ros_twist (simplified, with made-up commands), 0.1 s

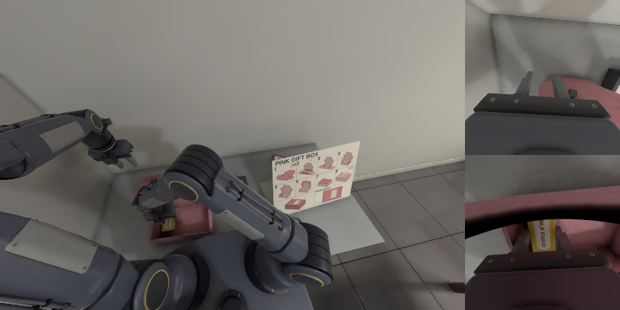R 296 231 42, 0 -1 -100, -4 -100 1, 51. L 459 329 263, 11 0 -99, 0 -100 0, 40. Base. Camera 47 -11 761, 61 -11 -79, -18 -98 0

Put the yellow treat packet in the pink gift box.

right_twist: {linear: {x: -0.009, y: -0.002, z: -0.073}, angular: {x: 0.06, y: 0.02, z: 0.00}}
right_gripper: {position: 0.066}
left_twist: {linear: {x: 0.000, y: 0.000, z: 0.000}, angular: {x: 0.00, y: 0.00, z: 0.00}}
left_gripper: {position: 0.040}
cmd_vel: {linear: {x: 0.000, y: 0.000}, angular: {z: 0.00}}
